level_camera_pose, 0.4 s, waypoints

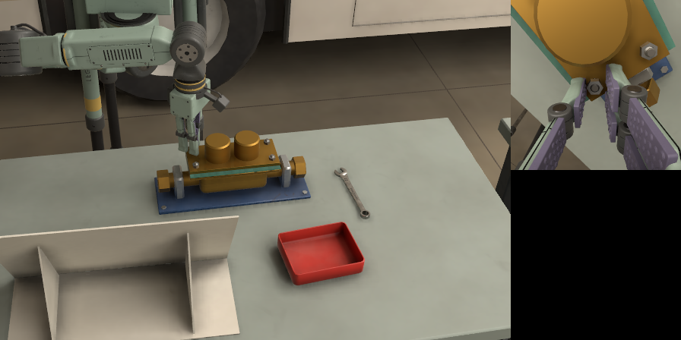R -108 1005 1272, 0 100 0, -41 0 -91, 18. Base. Camera 1130, 2 65 76, 100 -3 0
R473751568500600500459500409018 B500500500

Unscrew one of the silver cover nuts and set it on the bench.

R473751568500600500403500475018
